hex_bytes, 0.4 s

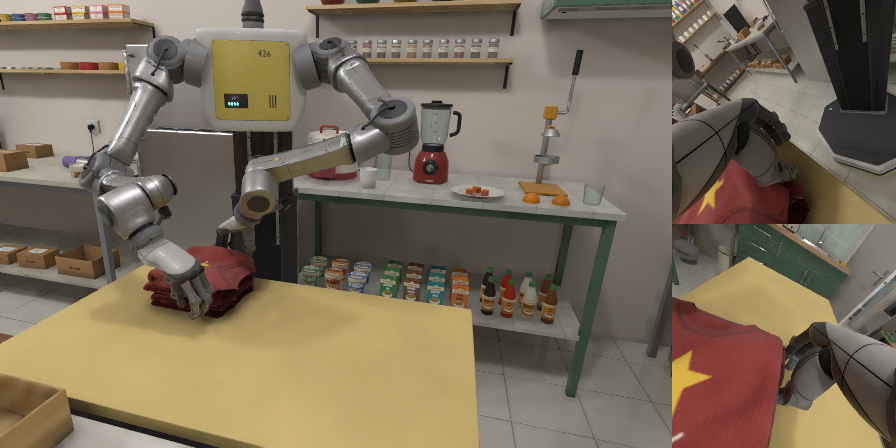R -289 427 768, 6 99 13, 89 0 -45, 37, tips 14 24 134, 25 77 135, 6 77 135, -11 78 131. L -239 427 987, 0 100 0, 76 0 -65, 38, tips 14 -24 134, 25 -78 135, 7 -78 136, -11 -78 131. Base. Camera 472, 1 31 95, 100 -2 0

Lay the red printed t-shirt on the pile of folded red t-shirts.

83D7F780C800800800A408008008008008008008008008008008008007AA82A7FD800800800A20800800800800800800800800800800800800800800800
